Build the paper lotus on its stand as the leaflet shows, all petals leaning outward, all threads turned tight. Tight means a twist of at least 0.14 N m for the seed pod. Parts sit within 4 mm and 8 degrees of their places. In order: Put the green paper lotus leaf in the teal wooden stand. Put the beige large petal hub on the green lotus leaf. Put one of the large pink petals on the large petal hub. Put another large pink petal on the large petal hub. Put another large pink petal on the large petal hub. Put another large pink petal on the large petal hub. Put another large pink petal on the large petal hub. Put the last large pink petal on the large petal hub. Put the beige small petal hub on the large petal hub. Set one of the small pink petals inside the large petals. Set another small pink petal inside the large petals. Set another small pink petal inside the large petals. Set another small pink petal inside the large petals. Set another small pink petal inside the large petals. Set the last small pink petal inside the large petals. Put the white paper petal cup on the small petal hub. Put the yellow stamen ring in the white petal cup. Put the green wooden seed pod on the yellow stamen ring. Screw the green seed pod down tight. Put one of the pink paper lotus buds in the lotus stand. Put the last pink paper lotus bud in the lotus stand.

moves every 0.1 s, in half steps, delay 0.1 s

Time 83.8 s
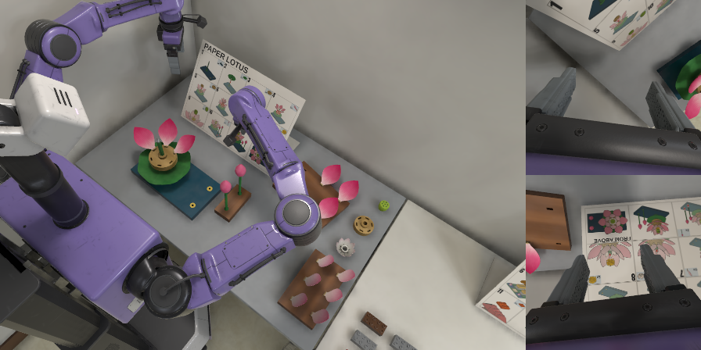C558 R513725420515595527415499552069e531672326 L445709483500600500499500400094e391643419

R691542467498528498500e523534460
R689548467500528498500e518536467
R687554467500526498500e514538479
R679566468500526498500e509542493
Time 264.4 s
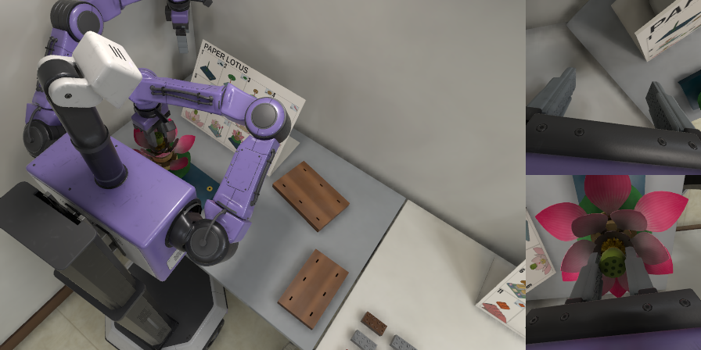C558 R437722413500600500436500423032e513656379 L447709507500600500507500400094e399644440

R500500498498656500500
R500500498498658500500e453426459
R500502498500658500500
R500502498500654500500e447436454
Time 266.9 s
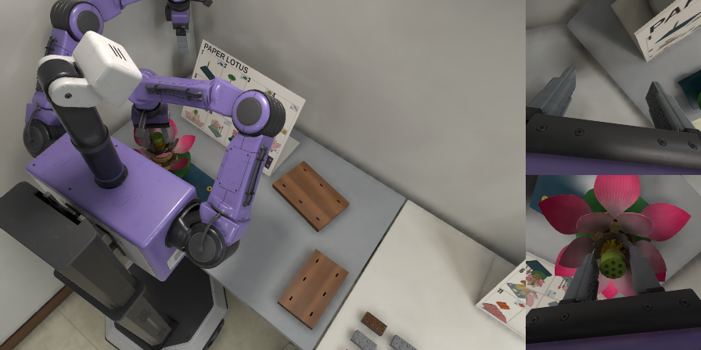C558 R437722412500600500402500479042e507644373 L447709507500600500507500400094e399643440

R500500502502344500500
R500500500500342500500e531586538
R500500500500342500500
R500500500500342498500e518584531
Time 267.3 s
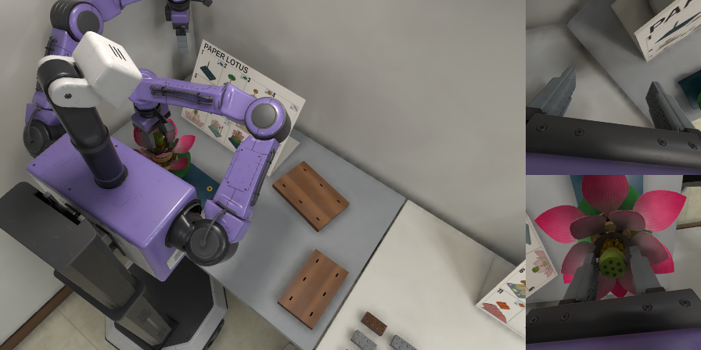C558 R437722412500600500450500413042e513656379 L447709507500600500507500400094e399643440

R500500502502344498500
R500500500500344500500e510588527
R500500500500344500500
R500500500500342500500e500586522
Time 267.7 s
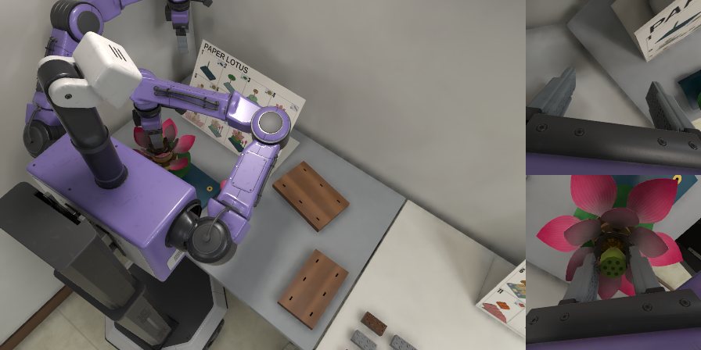C558 R437722412500600500531500405042e516669384 L447709507500600500507500400094e399644440

R500500500502342500500e495586520
R500500500502342498500
R500500500502344498500e485582515
R500500500500354498500
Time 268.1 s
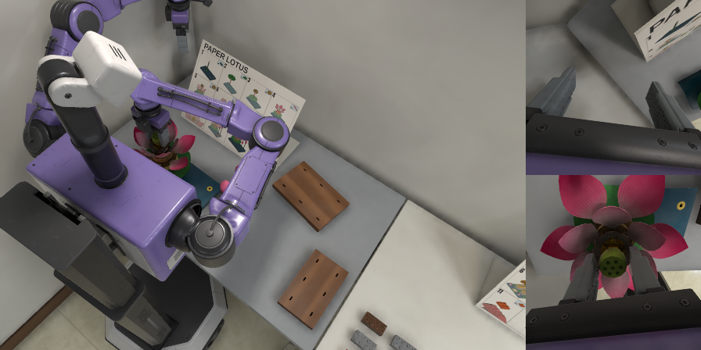C558 R437722412500600500592500460042e516682387 L447709507500600500507500400094e399643440

R500500500500372500500
R500500500500404500494e488548505
R500502500500442500500
R500500500500472500494
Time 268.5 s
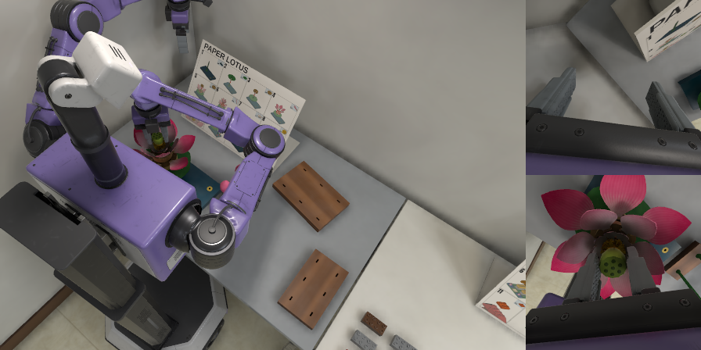C558 R437722412500600500597500525036e514692388 L447709507500600500507500400094e399644440

hold
R500500500500498500494
hold
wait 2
R500500500500528500500
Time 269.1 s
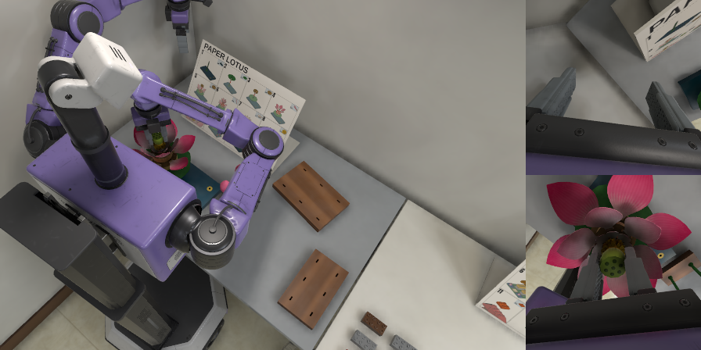C558 R437722412500600500595500532031e513694389 L447709507500600500507500400094e399644440

R500500500500558500500e508470497
R500500500500600500500e512452495
R500500500500628500500
R500500500500646500500e515426489
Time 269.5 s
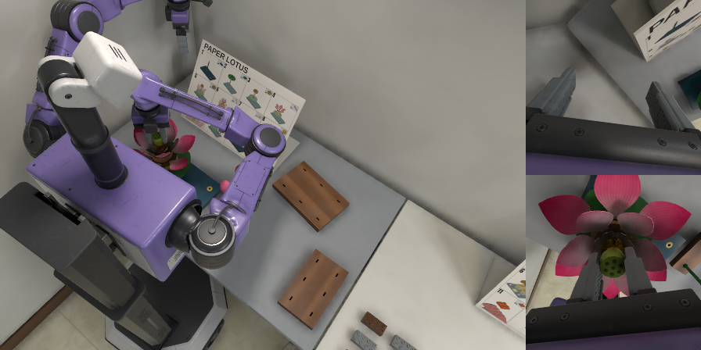C558 R437722412500600500600500502031e514691388 L447709507500600500507500400094e399643440

R500500500500654500500
R500500500500656500500e507420484
R500500500500658500500
R500500500500658500500e502418478
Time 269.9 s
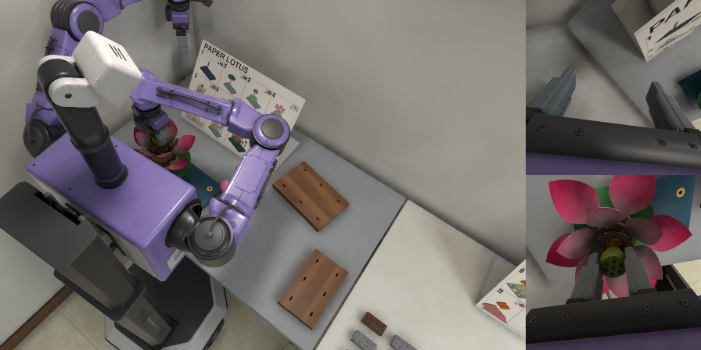C558 R437722412500600500570500429031e516679386 L447709507500600500507500400094e399643440

R500500498500658500500
R500500498500656502500e492418473
R502500498500656502500
R502500498498658502500e482422471
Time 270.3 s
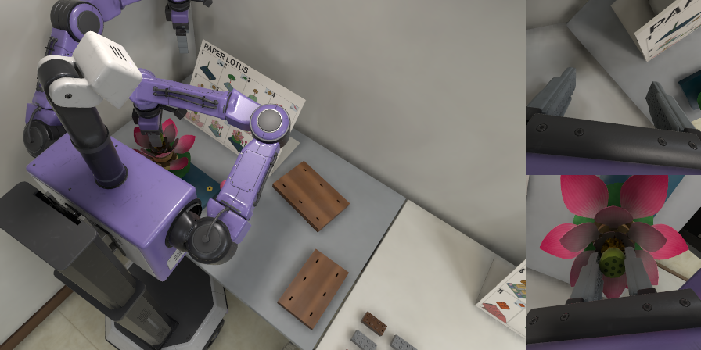C558 R437722412500600500494500400031e515666383 L447709507500600500507500400094e399643440

R502500498498654500500
R502500498498640500500e474432470
R502500498500616500500
R500500498500584500500
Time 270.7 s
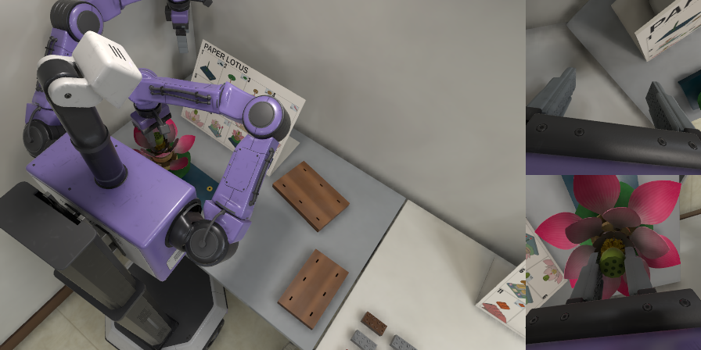C558 R437722413500600500424500435031e512653378 L447709507500600500507500400094e399643440

R500500498500554500500
R500500498500534500500
R500500498500528500500
R500500498500526500500e494490496
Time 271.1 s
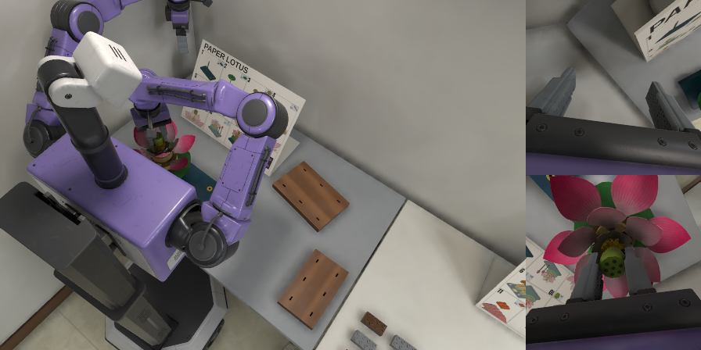C558 R437722413500600500408500462031e510648375 L447709507500600500507500400094e399644440

R500500498500528500500
R500500498500528500500
R500500498500528500500
R500500498500528500500
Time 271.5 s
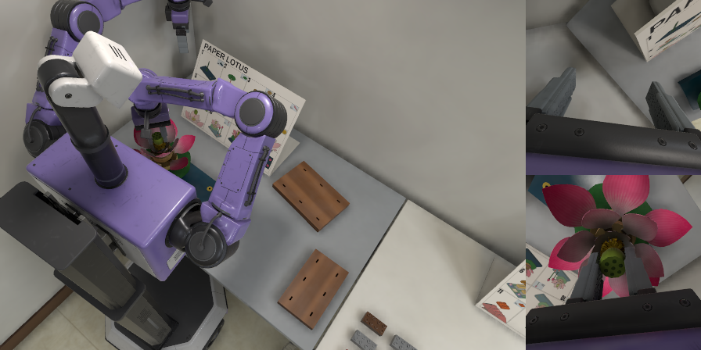C558 R437722413500600500403500476031e509646374 L447709507500600500507500400094e399643440

R500500498500528500500
R500500498500530500500
R500500498500530500500e492490493
R500500498500530500500
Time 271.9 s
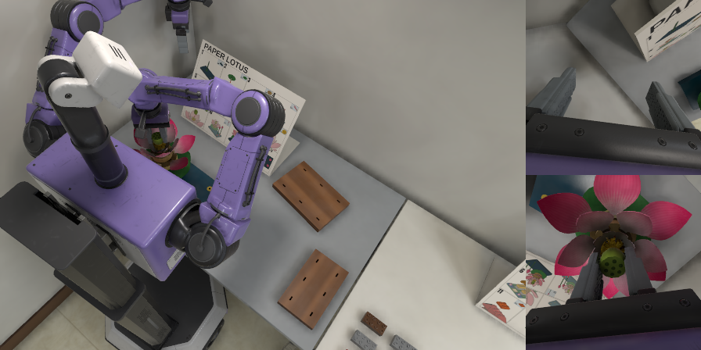C558 R437722413500600500400500491031e507643373 L447709507500600500507500400094e399643440

R500500498500528500500
R500500498500528500500
R500500498500528500500
R500500498500530500500
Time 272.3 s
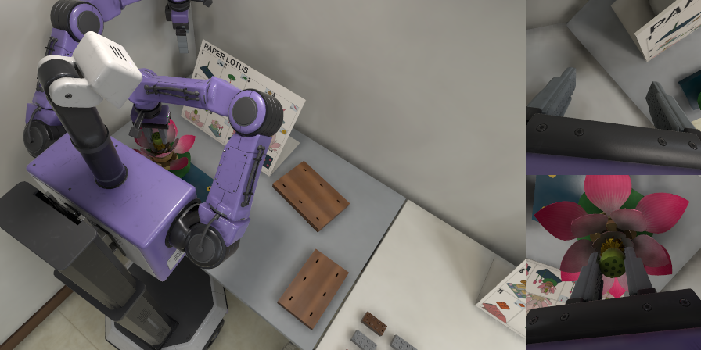C558 R437722413500600500400500507031e506642372 L447709507500600500507500400094e399644440

R500500498500530500500
R500500498500528500500
R500500498500528500500e492492495
R500500498500528500500
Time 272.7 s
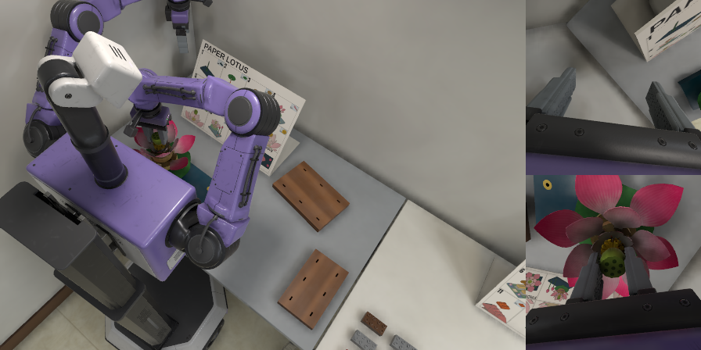C558 R437722413500600500403500522031e504639370 L447709507500600500507500400094e399644440

R500500498500530500500
R500500498500530500500
R500500498500530500500
R500500498500528500500
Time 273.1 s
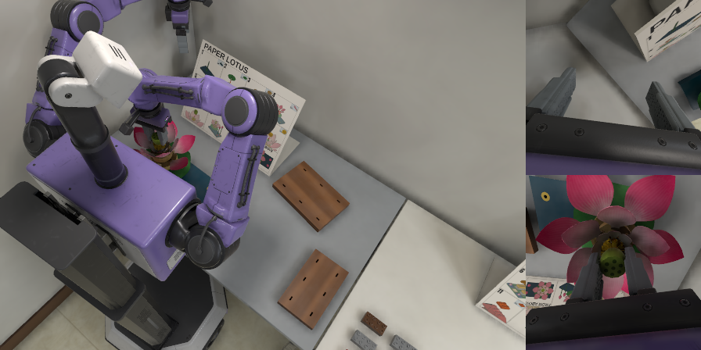C558 R437722413500600500407500537031e503638369 L447709507500600500507500400094e399643440

R500500498500528500500
R500500498500524500500
R500500498500518500500
R500500498500514500500
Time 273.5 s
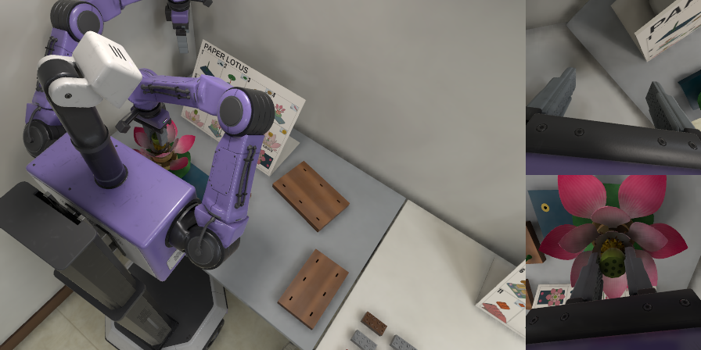C558 R437722413500600500413500549031e501636367 L447709507500600500507500400094e399643440

R500500498500512500500
R500500498500512500500
R500500498500510500500
R500500498500510500500
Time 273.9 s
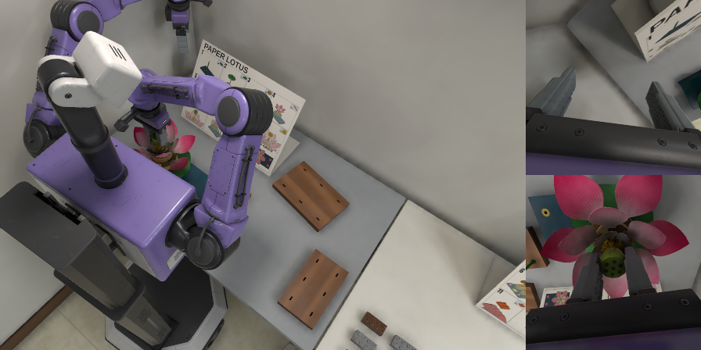C558 R437722413500600500416500555031e500635367 L447709507500600500507500400094e399643440

R500500498500510500500
R500500500500498500500
hold
hold
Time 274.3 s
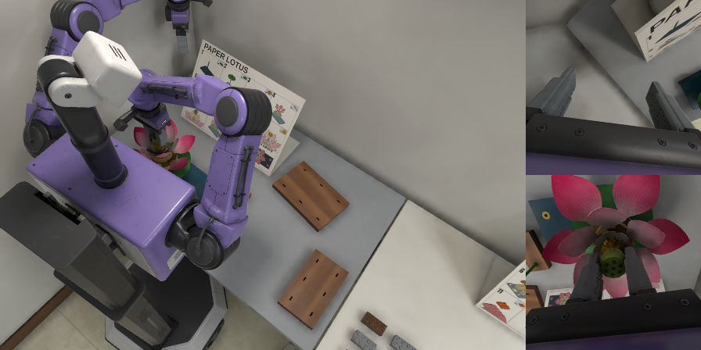C558 R437722413500600500418500557031e499634366 L447709507500600500507500400094e399643440

hold
hold
R500500500500502500500
R500500500500504500500
R500500498500510500500
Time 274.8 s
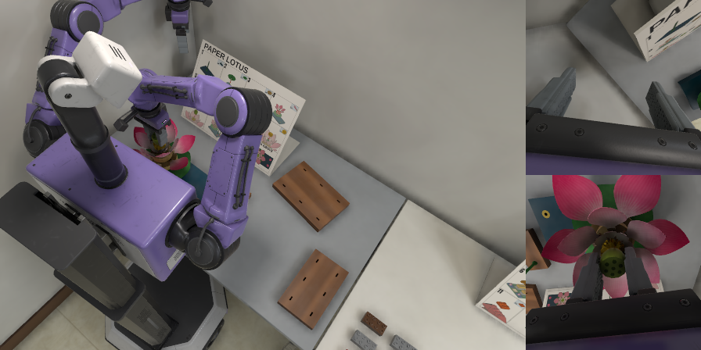C558 R437722413500600500417500556031e499635366 L447709507500600500507500400094e399643440

R500500498500514500500
R500500498500516500500
R500500500500514500500
R500500500500510500500
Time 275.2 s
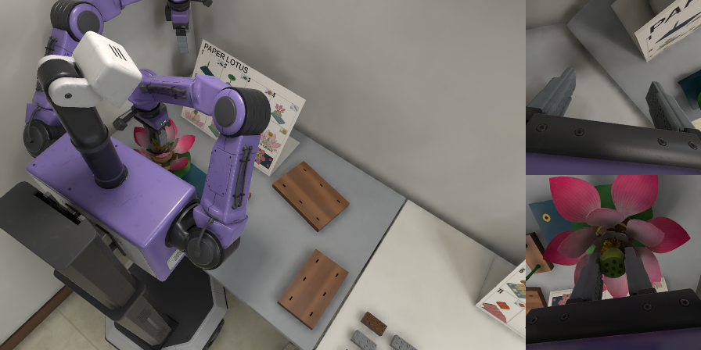C558 R437722413500600500420500561031e498634366 L447709507500600500507500400094e399643440

hold
hold
hold
R500500500500502500511
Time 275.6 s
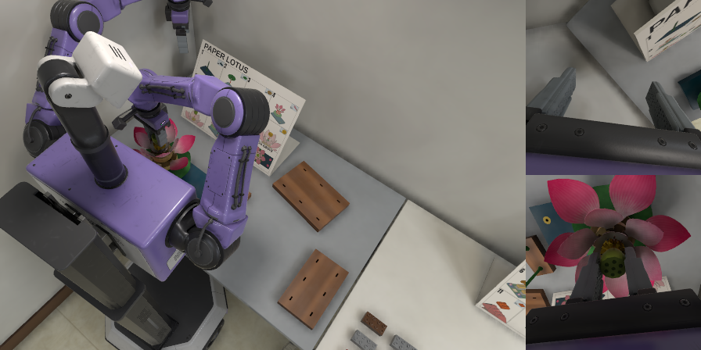C558 R437722413500600500422500563031e498633365 L447709507500600500507500400094e399643440

hold
hold
hold
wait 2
R500472498 L503476488500510500500
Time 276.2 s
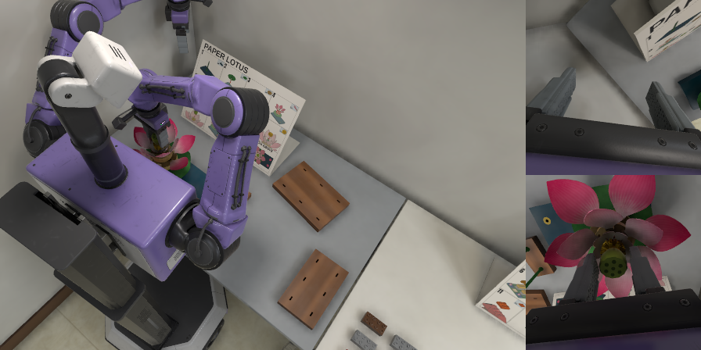C558 R437722413500600500423500563042e498633365 L447709507500600500507500400094e399643440

R504446498e513490483 L508452470500524500500
R522426498500496500500 L518434437500550500500
R549424493500488500500 L529434406500574500500
R595432493500478500500 L536448382500592500500
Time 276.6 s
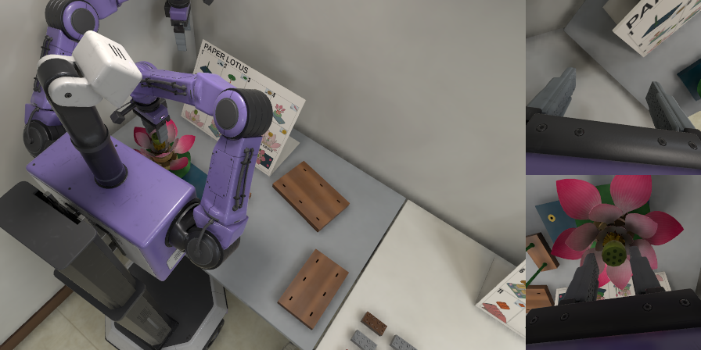C558 R438715412500600500422500563042e499632363 L449703502500600500493500400094e398641438

R637442490500468500500e616510440 L541462373500602500500e457452455
R671456488500460500500e637526431 L541476367500608500500e456462463
R688466485500456498500e644542424 L544486365500610500460e458472473
R696476484498452498500e636554417 L542494365500610500460e463478477
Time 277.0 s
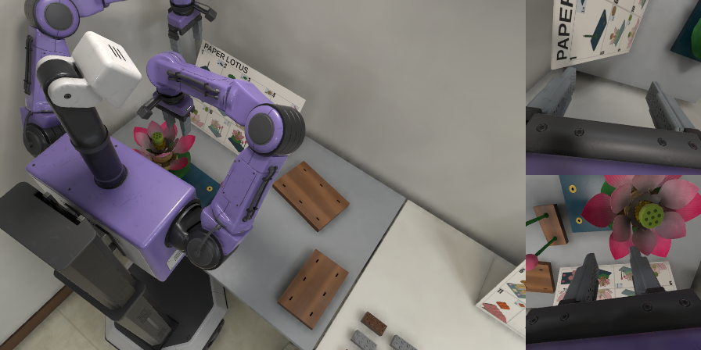C558 R458705411499600501413499549042e514632355 L455697483500600500443500418094e392632430

R696480484498452498500e624562415 L542498365498610500460e469486486
R698486484498452498500e610568414 L540502364498610502488e477492490
R698490484498452498500e596572415 L540506364498610502500e484496497
R698496484498452498500e582576418 L542510365498610500500e492500501
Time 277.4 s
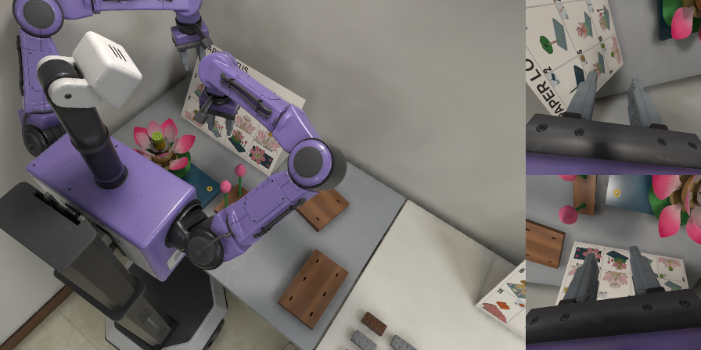C558 R488702409499600501403499525042e535641342 L461696463500600501407500463042e387629427

R698498484498452496500e570576423 L542512365498610500500e500504506
R698500484498454496500e557574430 L541514367498608500500e507506509
R698504484498454496500e546570439 L539516366500608500500e517508511
R700508484498454498500e538566449 L539520366498608500500e527510512
